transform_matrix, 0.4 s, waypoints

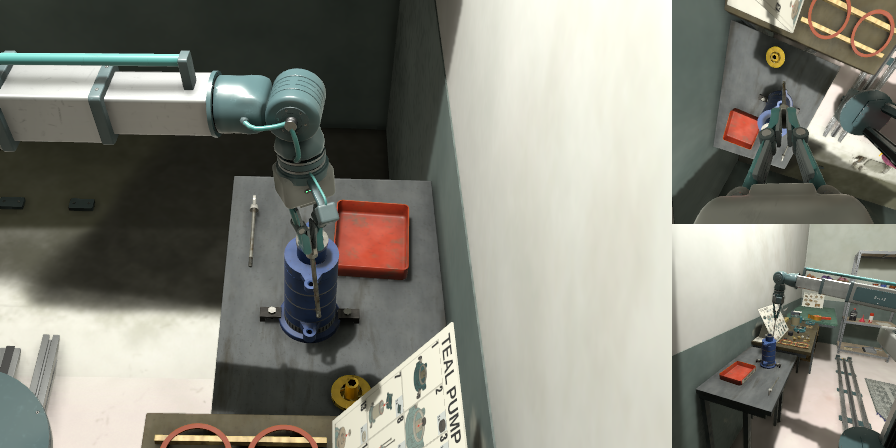R 753 -98 266, 10 -11 -99, -92 -39 -5, 5. Base. Camera 745 -977 1252, 3 68 -73, 100 0 4
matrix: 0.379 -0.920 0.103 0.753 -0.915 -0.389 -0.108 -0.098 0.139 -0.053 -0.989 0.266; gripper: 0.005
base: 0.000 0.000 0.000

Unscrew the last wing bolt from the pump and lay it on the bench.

matrix: 0.489 -0.783 0.384 0.713 -0.685 -0.618 -0.387 -0.099 0.540 -0.073 -0.838 0.149; gripper: 0.000
